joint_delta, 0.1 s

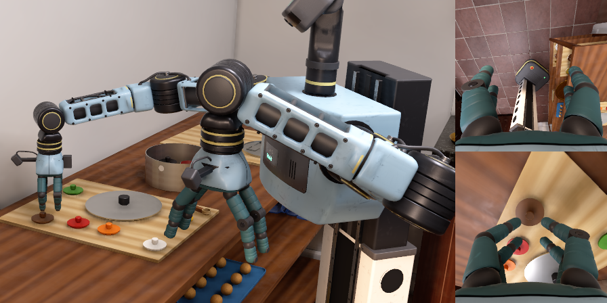R joints 74 65 -84 68 87 -80 104, 507 -488 840, -1 0 -100, -20 -98 0, 29, tips 19 -23 131, 19 23 131, -19 23 131, -19 -23 131. L joints 124 74 -97 107 -72 112 -15, 401 348 1107, -1 0 -100, 63 -78 0, 112, tips 19 66 131, 19 -66 131, -19 -66 131, -19 66 131. Torso joints 665. Base. Camera 765 1210 1536, -38 -87 -30, -92 38 6

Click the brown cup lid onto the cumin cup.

R492493498491500510498501t500500500i500500500m500499500r500500500 L500499500499500500500500 B500500500
